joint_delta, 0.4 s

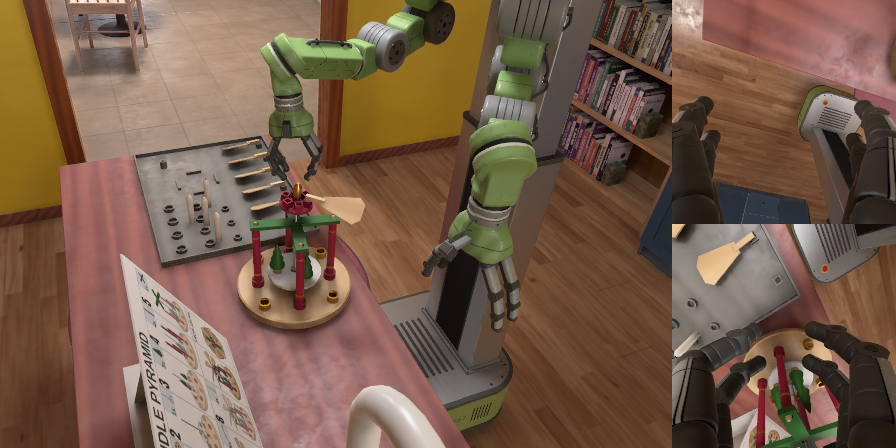R joints -24 -17 85 38 60 -138 -72, 450 -1 183, -8 10 -99, -87 48 11, 39, tips 18 -28 147, 18 27 147, -18 26 147, -18 -27 146. L joints 50 -25 92 48 66 -154 122, 334 498 236, 0 1 -100, 27 -96 0, 126, tips 18 74 147, 18 -74 147, -18 -74 147, -18 74 147. Torso joints 806. Base. Camera 810 1034 879, -32 -72 -61, -93 38 4

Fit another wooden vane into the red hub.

R583418483529408607700497t500502500i500499500m500500500r500501500 L500500513490506493506500 T495 B500500500
